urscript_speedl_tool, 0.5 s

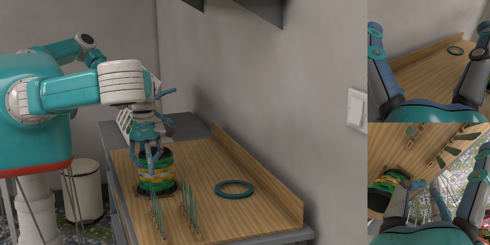R -127 504 1288, 0 100 1, -98 1 -21, 17, tips 0 -15 123, 96 0 109, 0 15 123, -96 0 109. L -81 480 1749, 89 14 -43, -22 -70 -68, 126, tips 0 94 109, 92 0 111, 0 -94 110, -95 0 109. Base. Camera 1492, -1 29 96, 100 4 0

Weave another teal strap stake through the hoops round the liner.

speedl(in_tool([0.081, -0.001, 0.062, 0.02, 0.01, -0.06]), a=5) # right
rq_move(221) # right
set_thumb([0.000, 0.000, 0.000]) # right
set_index([0.000, 0.000, 0.000]) # right
set_middle([0.000, 0.000, 0.000]) # right
set_ring([0.000, 0.000, 0.000]) # right
speedl(in_tool([0.000, 0.000, 0.000, 0.00, 0.00, 0.00]), a=5) # left
rq_move(0) # left
set_thumb([0.000, 0.000, 0.000]) # left
set_index([0.000, 0.000, 0.000]) # left
set_middle([0.000, 0.000, 0.000]) # left
set_ring([0.000, 0.000, 0.000]) # left
set_base([0.000, 0.000, 0.000])
